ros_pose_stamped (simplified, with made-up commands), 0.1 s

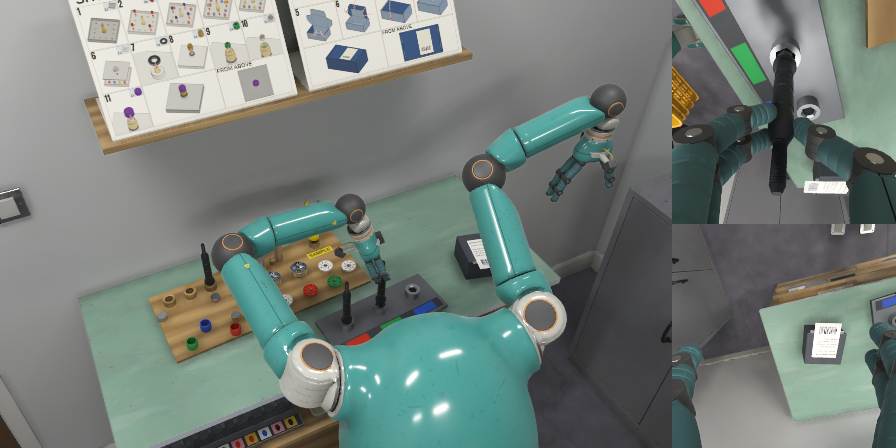R 341 -490 405, 0 0 -100, 0 100 0, 126, tips 0 -75 146, 12 74 147, -12 74 147. L 429 -35 159, -7 -34 -94, 99 -17 -1, 11, tips 0 14 145, 12 -14 146, -12 -14 146. Base. Camera -671 374 1376, 72 -19 -67, -26 -96 -1
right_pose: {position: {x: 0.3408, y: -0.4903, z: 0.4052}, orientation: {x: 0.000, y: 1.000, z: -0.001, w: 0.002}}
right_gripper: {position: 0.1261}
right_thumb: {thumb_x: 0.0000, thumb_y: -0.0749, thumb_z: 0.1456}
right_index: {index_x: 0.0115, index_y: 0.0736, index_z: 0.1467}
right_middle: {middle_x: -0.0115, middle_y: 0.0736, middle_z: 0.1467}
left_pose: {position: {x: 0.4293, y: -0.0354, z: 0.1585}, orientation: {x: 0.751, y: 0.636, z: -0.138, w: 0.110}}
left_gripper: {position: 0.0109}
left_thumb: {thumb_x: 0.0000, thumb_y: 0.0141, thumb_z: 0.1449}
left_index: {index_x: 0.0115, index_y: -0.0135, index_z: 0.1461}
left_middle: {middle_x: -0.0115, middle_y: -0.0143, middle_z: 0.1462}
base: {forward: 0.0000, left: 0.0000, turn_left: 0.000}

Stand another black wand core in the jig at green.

right_pose: {position: {x: 0.3412, y: -0.4904, z: 0.4052}, orientation: {x: 0.000, y: 1.000, z: -0.001, w: 0.001}}
left_pose: {position: {x: 0.4287, y: -0.0351, z: 0.1565}, orientation: {x: 0.804, y: 0.569, z: -0.145, w: 0.094}}
left_gripper: {position: 0.0000}
left_thumb: {thumb_x: 0.0000, thumb_y: -0.0013, thumb_z: 0.1383}
left_index: {index_x: 0.0115, index_y: -0.0019, index_z: 0.1415}
left_middle: {middle_x: -0.0115, middle_y: -0.0020, middle_z: 0.1414}
